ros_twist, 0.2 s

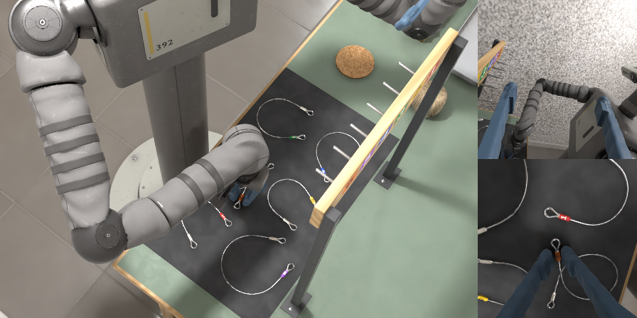R 309 13 17, -1 0 -100, -80 -60 1, 14. L 300 253 607, 14 -99 -7, -91 -16 37, 124. Camera 802 -303 1470, -36 22 -91, 48 88 2

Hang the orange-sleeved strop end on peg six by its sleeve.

right_twist: {linear: {x: -0.011, y: 0.014, z: -0.008}, angular: {x: 0.00, y: 0.00, z: 0.00}}
right_gripper: {position: 0.014}
left_twist: {linear: {x: 0.000, y: 0.000, z: 0.000}, angular: {x: 0.00, y: 0.00, z: 0.00}}
left_gripper: {position: 0.124}
